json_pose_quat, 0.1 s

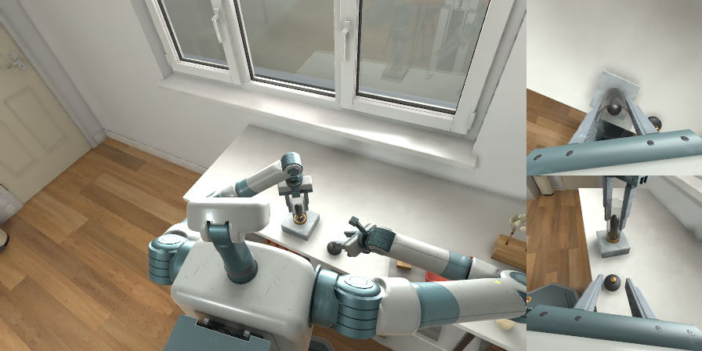R 454 -146 132, 38 54 -75, 82 -58 0, 52. L 565 49 130, 0 0 -100, 33 -95 0, 57. Camera -223 -262 1260, 60 33 -73, 31 -93 -17
{"right": {"position": [0.454, -0.146, 0.132], "rotation": [0.162, -0.832, -0.430, -0.310], "gripper": 0.052}, "left": {"position": [0.565, 0.049, 0.130], "rotation": [0.000, -0.986, -0.166, 0.000], "gripper": 0.057}}

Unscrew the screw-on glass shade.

{"left": {"rotation": [0.001, -0.879, -0.478, 0.000], "gripper": 0.052}}
